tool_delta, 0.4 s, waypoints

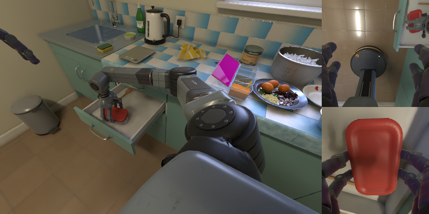R -302 674 605, 4 99 10, -27 10 -96, 91, tips 22 -56 176, 22 54 176, -22 54 176, -22 -56 176. L -419 179 302, 0 100 0, 54 0 84, 151, tips 22 88 176, 22 -88 176, -22 -88 176, -22 88 176. Camera 747, 0 71 70, 100 0 0

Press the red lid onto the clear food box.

R500499508490499500485t500524497i500462493m500465494r500538494 L500500500
